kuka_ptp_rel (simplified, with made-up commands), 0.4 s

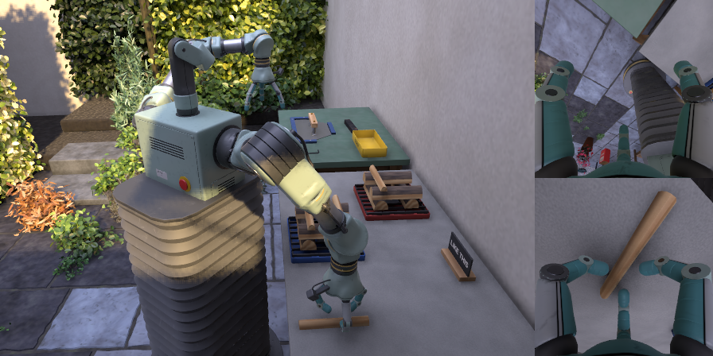R joints 54 140 -115 126 -105 41 110, -37 -553 873, 0 0 -100, 76 66 0, 47, tips 0 -31 133, 27 15 133, -27 15 133. L joints 119 25 -102 83 -103 116 -58, 522 132 1152, 0 0 -100, 26 -97 0, 142, tips 0 82 147, 71 -41 147, -71 -41 147. Torso joints 368. Base. Camera -686 -880 1624, 68 57 -46, 63 -78 -4

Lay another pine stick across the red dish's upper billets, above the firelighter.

R: PTP_REL {A1 2.38, A2 -2.14, A3 -3.40, A4 -0.85, A5 -4.18, A6 -1.03, A7 3.83}
R: GRIP(46.6)
